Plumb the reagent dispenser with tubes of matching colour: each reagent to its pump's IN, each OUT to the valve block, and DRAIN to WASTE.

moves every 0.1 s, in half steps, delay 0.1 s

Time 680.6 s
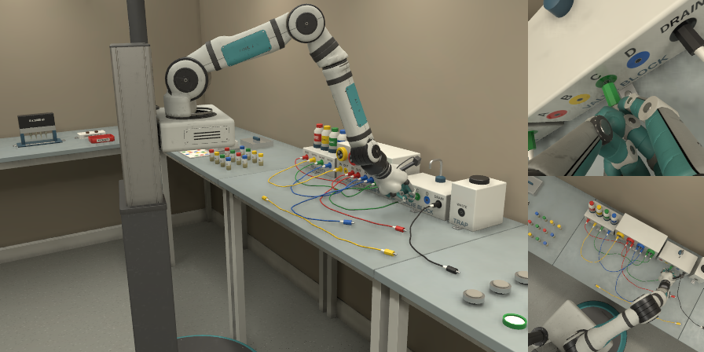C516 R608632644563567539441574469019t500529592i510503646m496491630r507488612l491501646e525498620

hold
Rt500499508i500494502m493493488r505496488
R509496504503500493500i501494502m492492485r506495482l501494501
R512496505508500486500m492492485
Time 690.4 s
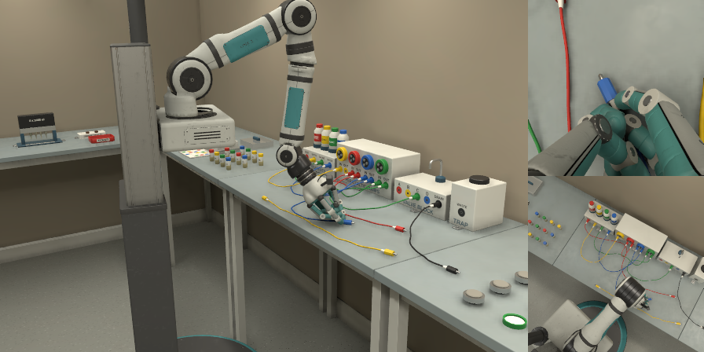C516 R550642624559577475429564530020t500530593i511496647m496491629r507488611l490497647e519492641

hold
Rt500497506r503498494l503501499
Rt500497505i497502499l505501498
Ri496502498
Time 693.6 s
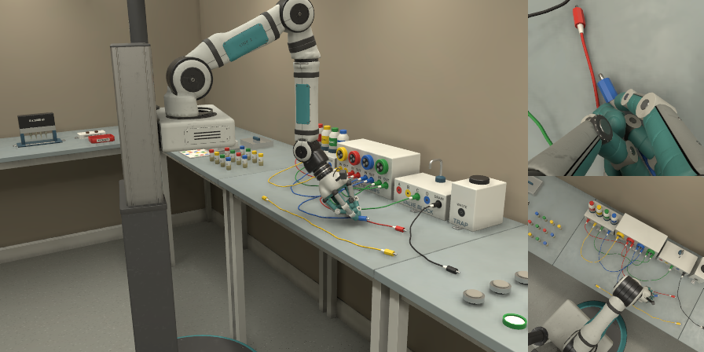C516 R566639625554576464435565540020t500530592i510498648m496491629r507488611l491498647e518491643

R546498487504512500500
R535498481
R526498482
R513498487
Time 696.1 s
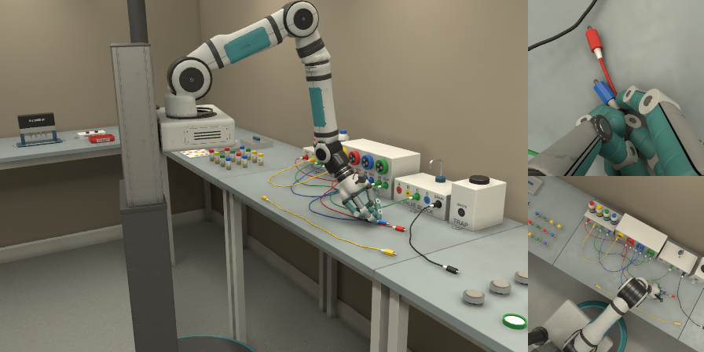C516 R576641621551577461439564546019t500529592i513496648m496491630r507488611l487496647e520494639

Rt500498508
Rt500499508i501500500
Ri500500499
hold
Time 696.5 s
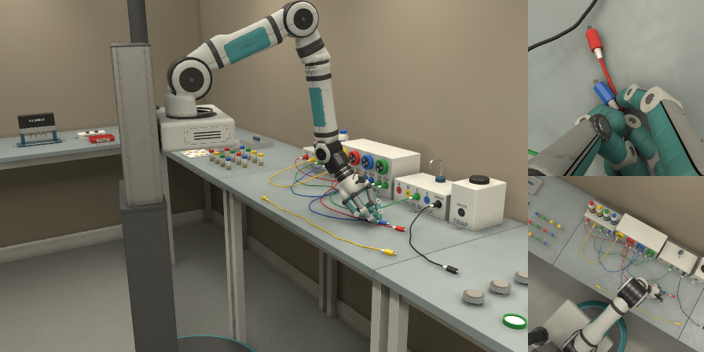C516 R576641621551577461439564546020t500530593i514496648m496491630r507488611l487496647e520494639

Rt500497505
R502502499m495496494
R502506499
hold
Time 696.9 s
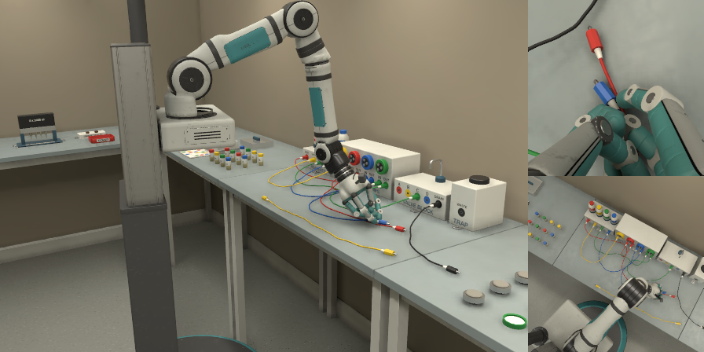C516 R577642621551577461439564546019t500530592i514496646m496491630r507488612l487495647e521495640

hold
Rt500498507r504498493
Rt500498507
Rt500498507
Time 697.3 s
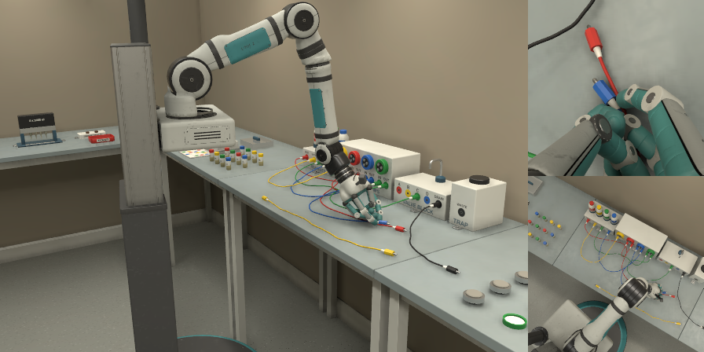C516 R577642621551577461439564546020t500530593i514496646m496491630r507487611l487495647e521495640

Rt500498507m495496494
hold
Rt500498505
Rt500497505r504498493
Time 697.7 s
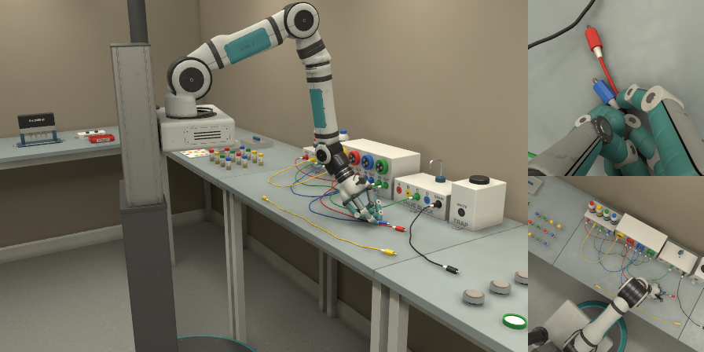C516 R577642622551577461439564546020t500530593i514496646m496491630r507488612l487495647e521495640

hold
Rm495496494
Rt500498507i496501500l503501500
hold
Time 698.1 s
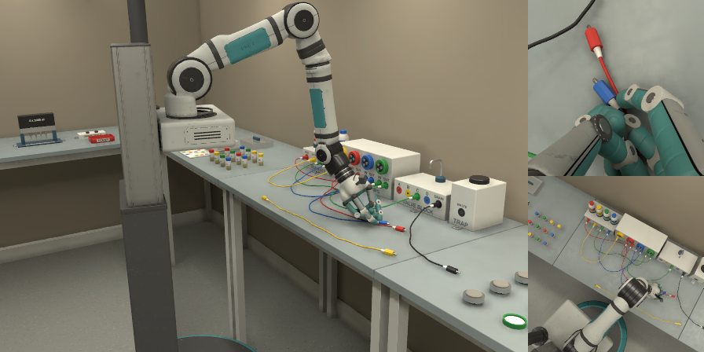C516 R577642622551577461439564546020t500529592i512496647m496491630r507487611l488496647e521495640

Rt500499508l503501500
Ri496501499l503501499
Rl503501499
Rt500498506i497501500l504501499
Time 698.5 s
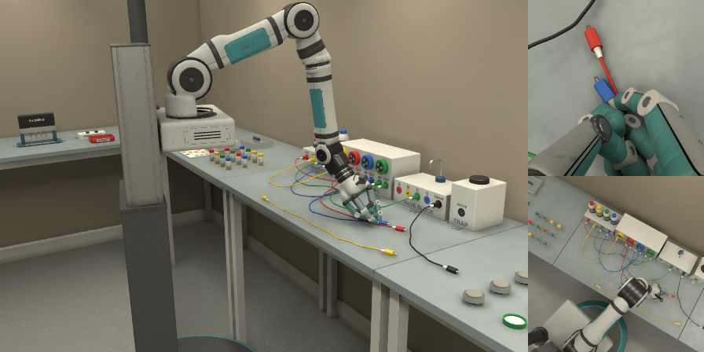C516 R577642621551577461439564546020t500531594i510497647m496491630r507488612l490497647e521495640

Rt500497505i496501499
Rt500497505
Ri496501499l504502499
Ri496501499
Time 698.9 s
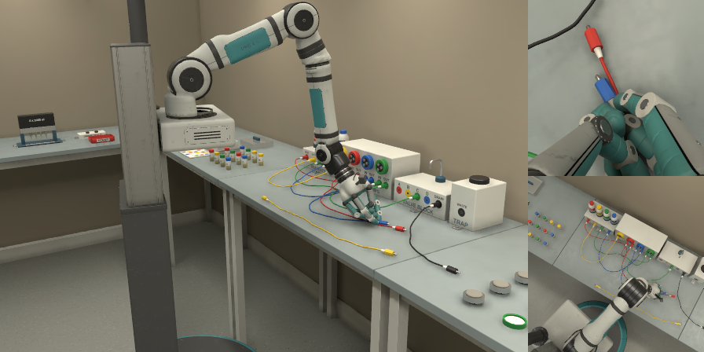C516 R577642622551577461439564546020t500530592i509497647m496491630r507488612l490497648e521495640

Ri495501498l506502497
Rt500498507l507502496
hold
hold
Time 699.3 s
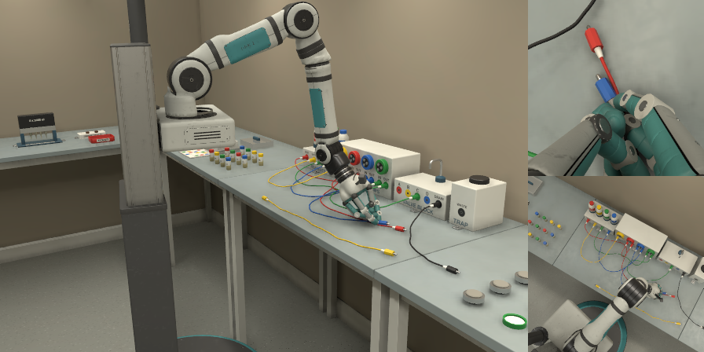C516 R577642622551577461439564546020t500530594i509498648m496491630r507487611l491497648e521495640

R499498498
hold
R499496498
R499494498
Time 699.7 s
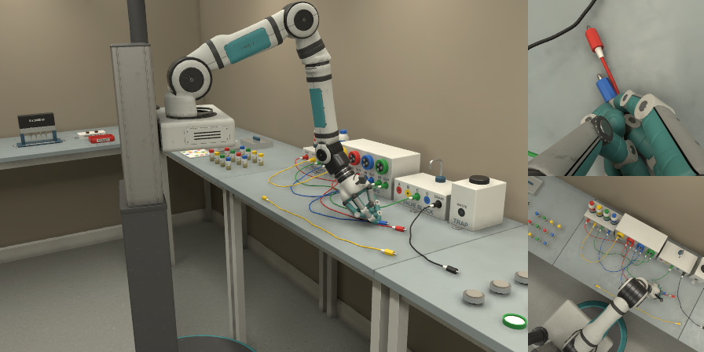C516 R577642622551577461439564546020t500530593i509498648m496491630r507488612l491498648e521495640

R499490498
R499488498
R499480498t500498506i501500500l500499500
R499476498t500498506
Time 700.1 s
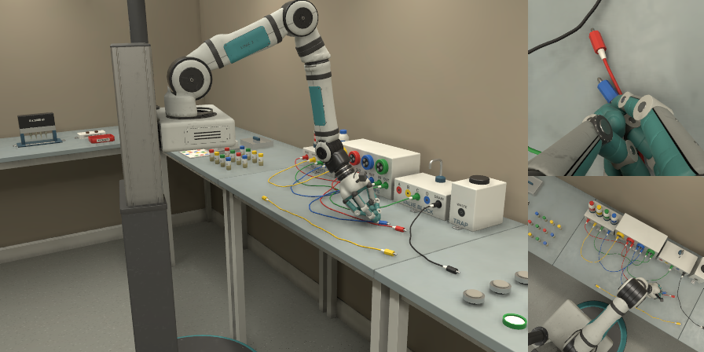C516 R577638622551577461439564546020t500530593i507498647m496491630r507488612l492498647e520492639

R499482498t500498507
hold
hold
Ri503499501l497498501
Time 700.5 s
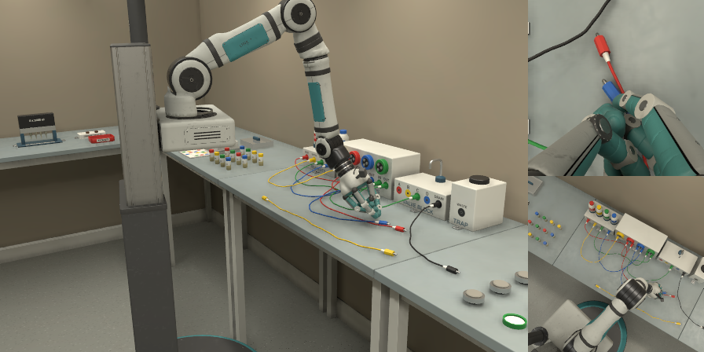C516 R577637622551577461439564546020t500530593i508498647m496491630r507488612l492498647e519491639

Rt500497505
Rt500497505i503499501l497498501
Ri503499500l497499500
Ri503499501l496499501
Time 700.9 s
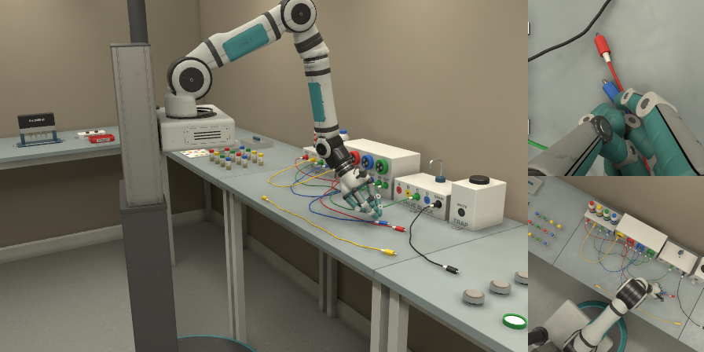C516 R577637622551577461439564546020t500530592i511497648m496491630r507488612l489496648e519491639

Ri503499500l496499500
Rt500498507i503499500
Ri503499500l496499500
Rt500499507i503499500l497499500
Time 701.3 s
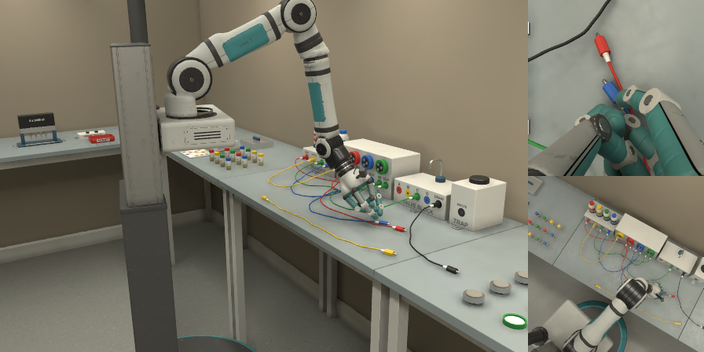C516 R577637622551577461439564546020t500530594i514496648m496491630r507487611l484495648e519491639

Rl499500500
Rl501500499
Rt500497505i500500499
Ri503499500l496499500
Rl496499500
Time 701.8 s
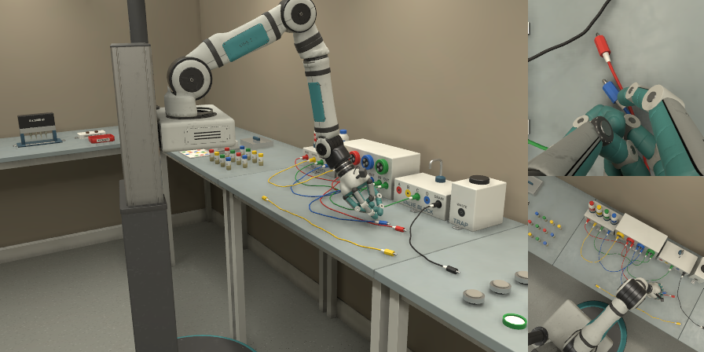C516 R577637622551577461439564546020t500530592i516495647m496491630r507488612l484495647e519491639

hold
Ri503499499l499499499
Rt500498507
Ri501500499
Rt500498507
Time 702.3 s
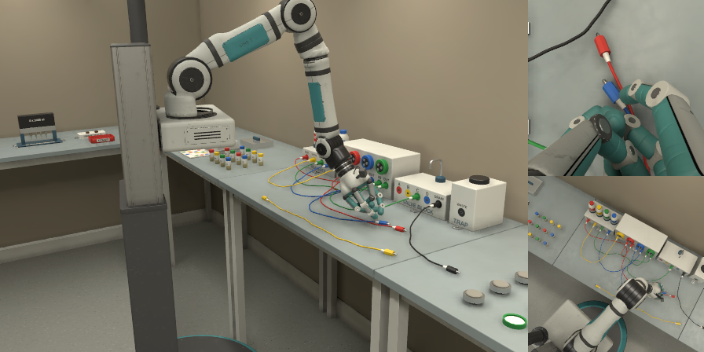C516 R577637622551577461439564546020t500530594i519494646m496491630r507487611l481494646e519491639

hold
hold
Rt500498505
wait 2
R512500493500494500500m495497494r503498494
R528502488500488500500m495497495
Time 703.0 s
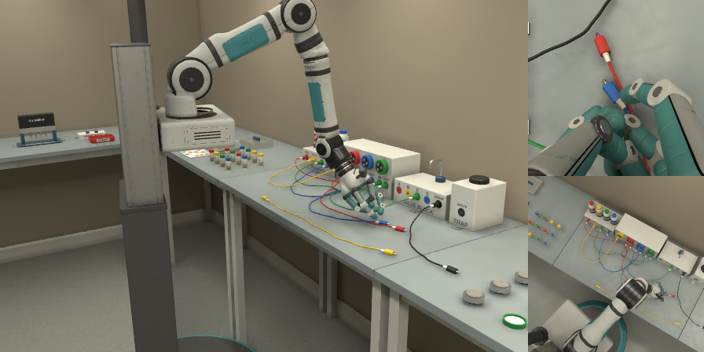C516 R577637622551577461439564546020t500530592i519494646m496491630r507488612l481493646e519491638

R543504482500484500500t500498506
R549506480500480500500t500498506
R544512483502482499500t500498507
R531518489502488499500
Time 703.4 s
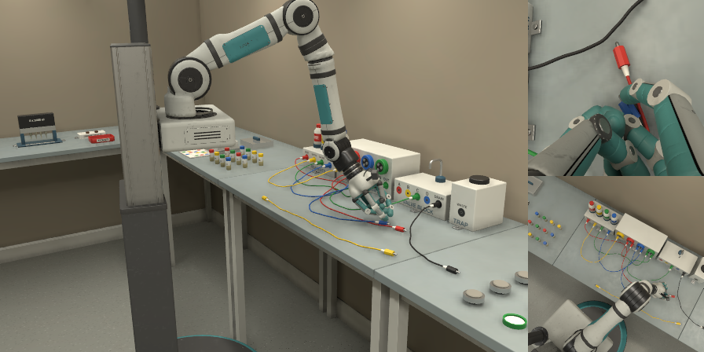C516 R587639618556577468433564538020t500530594i519494646m496491630r507487612l481493646e522494632

R512520493
R497516495t500498505r504498494
R483508494t500497504
R472506496m497498496
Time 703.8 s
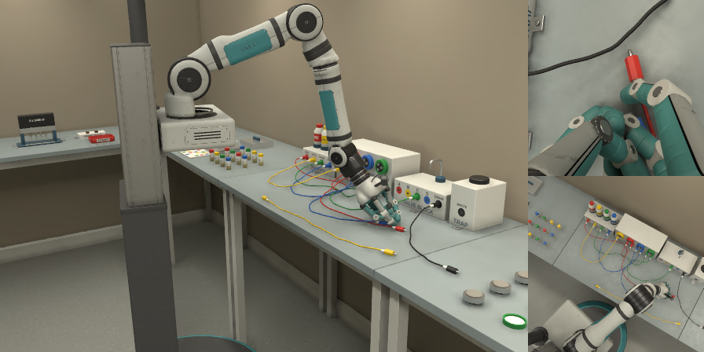C516 R589642617557577470432564536021t500530593i519494646m495490630r506487612l481493646e523496631

R466504502t500498505m497499497
R466504509t500498506
R464504514
R465502516t500499507
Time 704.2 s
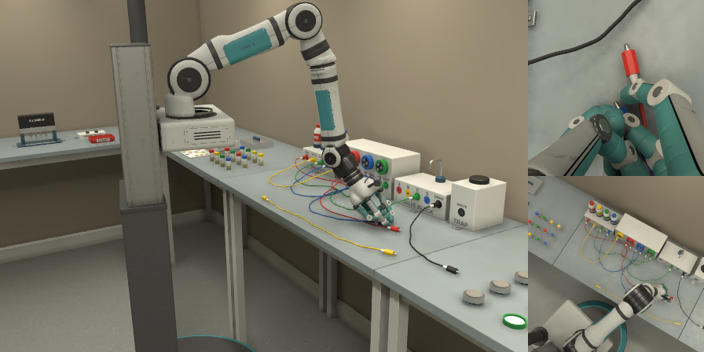C516 R582642618557577471432564536020t500529592i519494646m496490630r507487612l481493646e522495633

R468498512t500499507
R474494511t500499507
R484496505
Rt500497505m496498496
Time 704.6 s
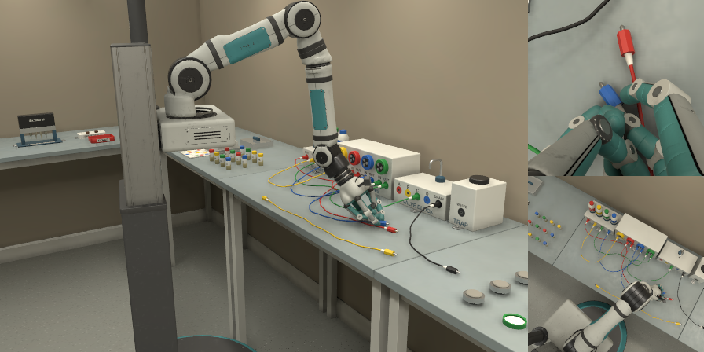C516 R577642621557577471432564536020t500530593i519494646m496491631r507488612l481493646e521494635

Rt500497504r503498494
R499498498
hold
R497498499500498500500t500498506
R496498498500494500500
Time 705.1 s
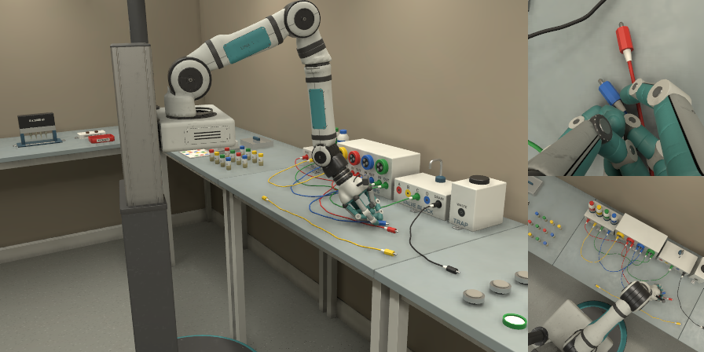C516 R577642621557577471432564536019t500529592i519494646m496491631r507487612l481493646e521494635

R495498496500490500500t500499507
R494498494500486500500
R493498492500484500500
R493498492500486500500t500498506
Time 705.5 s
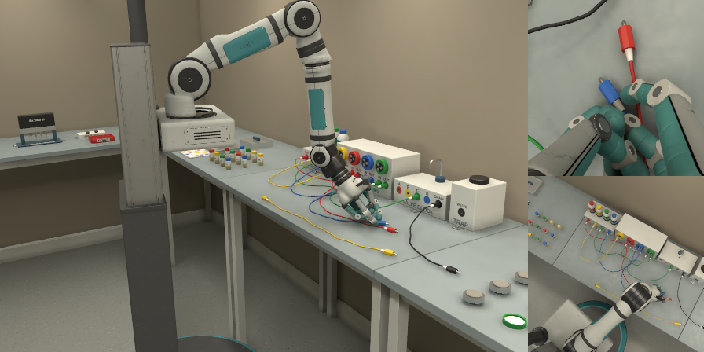C516 R576642621559577475429564530020t500530594i519494646m496491631r507488612l481493646e522494632

R495500496500490500500t500497505
R496498498502494499500t500497504
R497498499
hold
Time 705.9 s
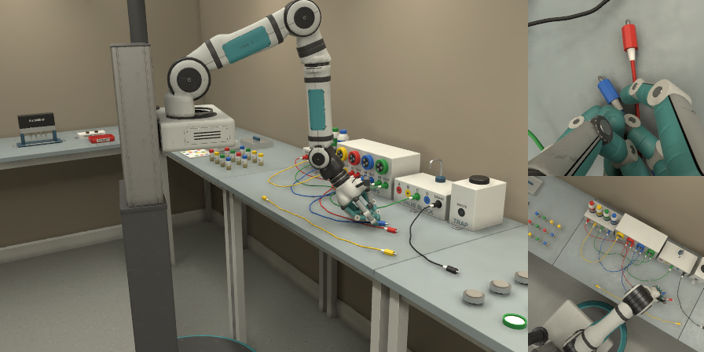C516 R575642620561577479427564525019t500529592i519494646m496491631r507488612l481493646e522493631

Rt500498506
Ri497501500l503501500
Rt500499507
Rt500499507
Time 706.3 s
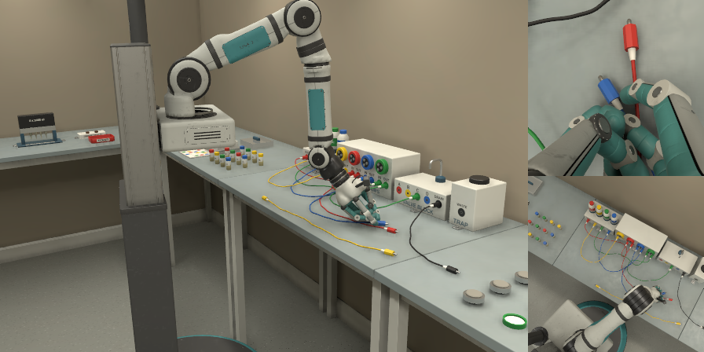C516 R576642620561577479428564525020t500530594i517495646m496491631r507487612l483494646e522493631

Ri497501500l503501500
Ri497501500l503501500
Rt500497505i497501500l503501500
Rt500497504i497501500l503501500
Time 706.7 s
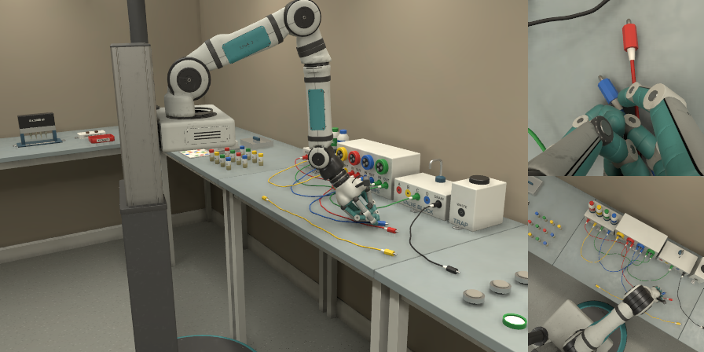C516 R575642620561577479428564525019t500530593i514496647m496491631r506488612l486495647e522493631

Ri497501500l503501500
Ri497501500l503501500
Rt500498506i497501500l503501500
Ri497501500l503501500
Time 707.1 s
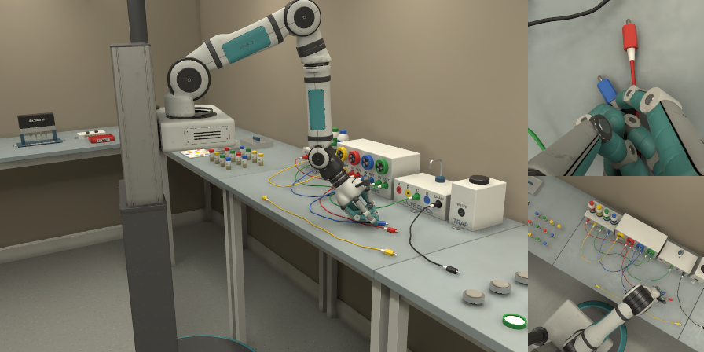C516 R575642620561577479428564525019t500529593i512496647m496491631r507488612l489496647e522493631

Rt500499507i497501500l503501500
Ri497500500l503502500
Ri497500500
Ri497500500
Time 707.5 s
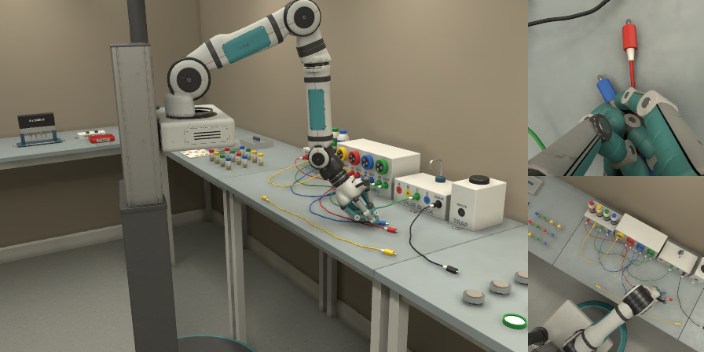C516 R575642620561577479428564525020t500530594i510496648m496491631r507488612l490497648e522493631

Rt500497504i496501499l504502498
Ri495502498l505502497
Ri494502497l506502497
Rl506502496
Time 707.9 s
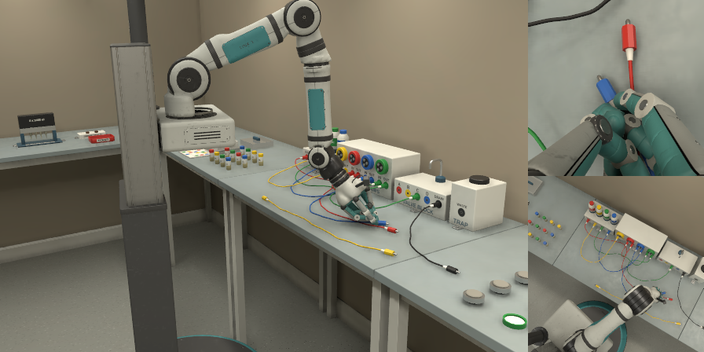C516 R575642620561577479428564525019t500529592i509497648m496491631r507488612l491497648e522493631

Ri495502497
Rt500498506
Rt500499507l507501497
Ri495502497l507500497
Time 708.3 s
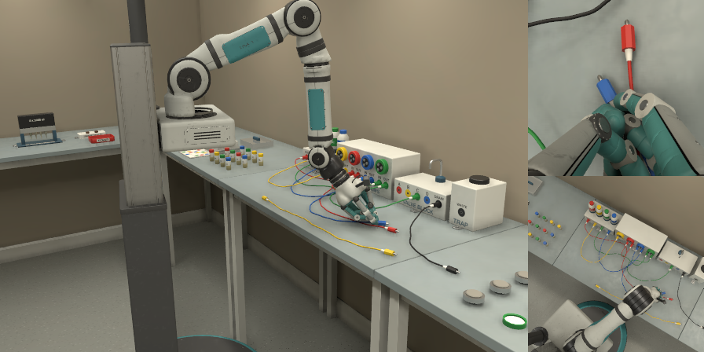C516 R576642620561577479428564525019t500529593i509497648m496491631r507487612l491498647e522493631

Ri496502498l507499497
hold
hold
hold
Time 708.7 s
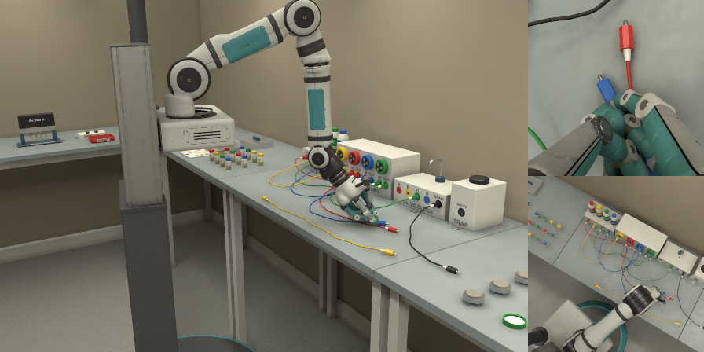C516 R575642620561577479428564525020t500530593i509497648m496491631r506488612l491497647e522493631

hold
hold
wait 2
R499498498
R499496498
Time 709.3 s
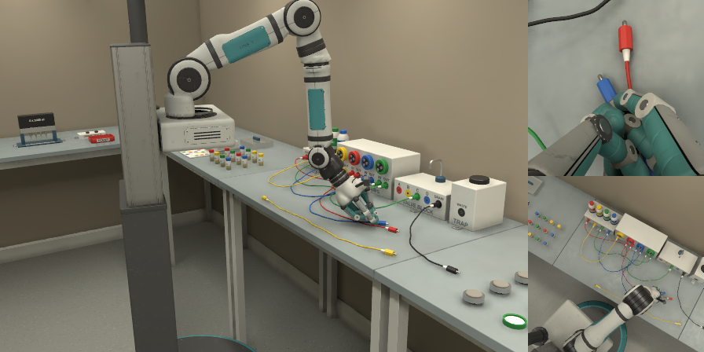C516 R575642620561577479428564525020t500530595i509497648m496491631r507488612l491497647e522493631

R499494498
R499490498t500497505
R499488498t500497504l505500497
R499486498l504500498
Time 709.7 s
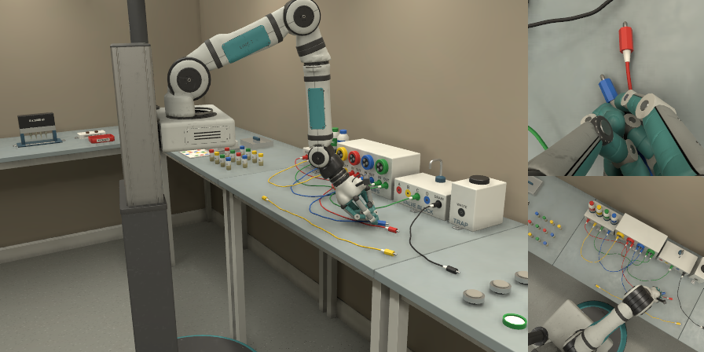C516 R575641620561577479428564525019t500530593i510498648m496491631r506488612l491497647e521492630

R499486498i496501498
R499490498t500498506l503500499
hold
Rt500499507i497500499
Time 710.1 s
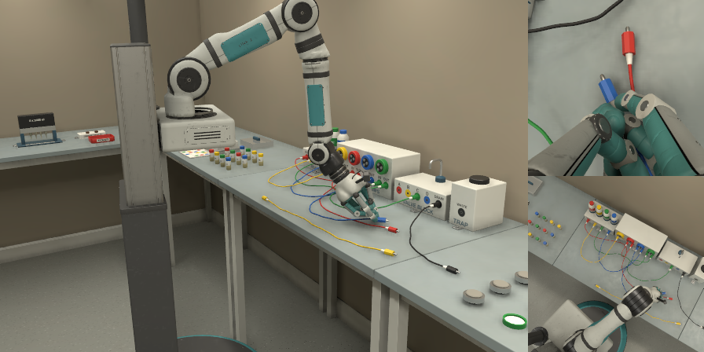C516 R575639620561577479427564525019t500529593i509499648m496491631r507487612l491497648e520490630

hold
hold
R498498497500504500500
R496498493500510500500
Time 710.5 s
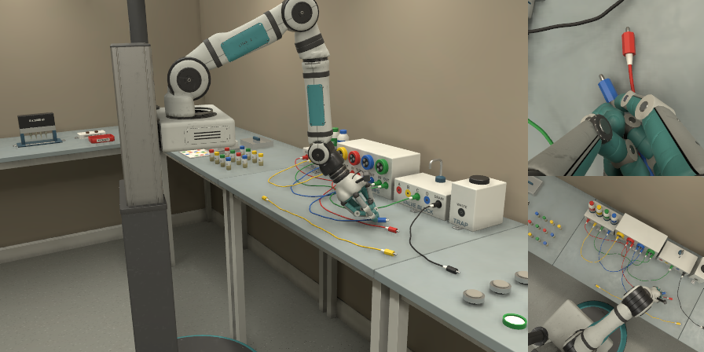C516 R575639620560577479428564526019t500530593i509499648m496491631r506488612l491497648e520490630

R494498490499518498500
R493498488497522499500
R493498488498522501500
R496498489500520500500
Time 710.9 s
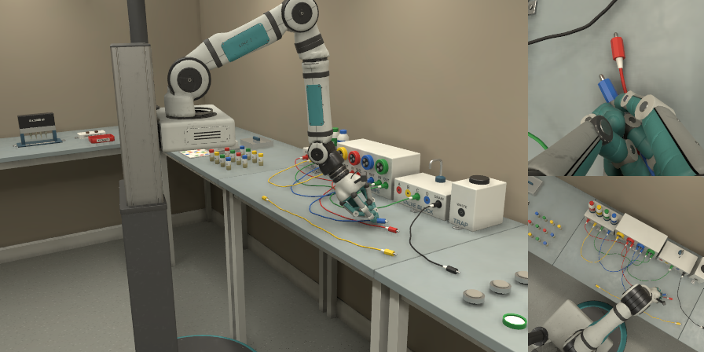C516 R574639617557577470432564536020t500530594i509499648m496491631r506488612l491497648e520491633

R497498490500514500500
R496500493500510500500
hold
hold
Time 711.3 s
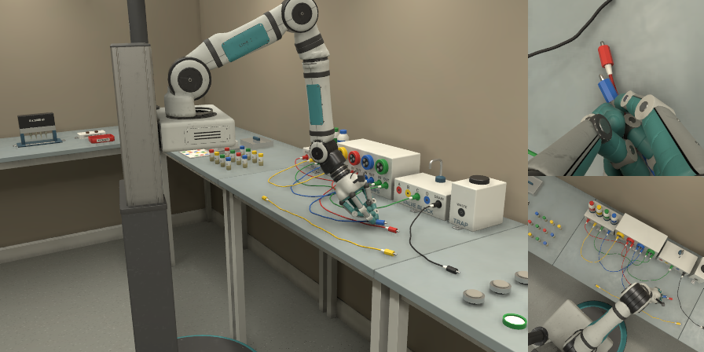C516 R574639616554577465435564541020t500530594i509499648m496491631r507488612l491497648e520491634

hold
R498504497
R498508497
R498506497
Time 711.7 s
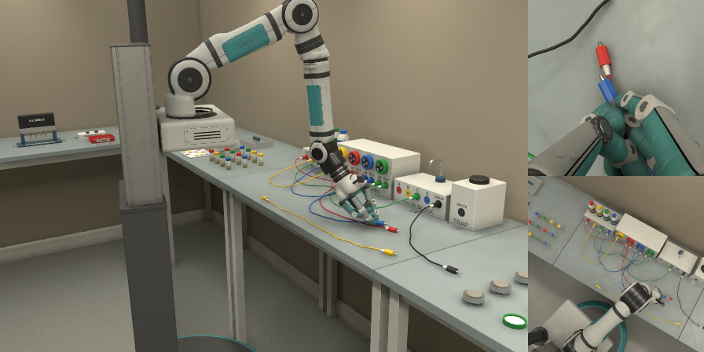C516 R574640616554577465435564541020t500530594i509499648m496491631r506488612l491497648e521492634

hold
hold
Ri500501500l500501500
Rt500498506i500501500l500501500
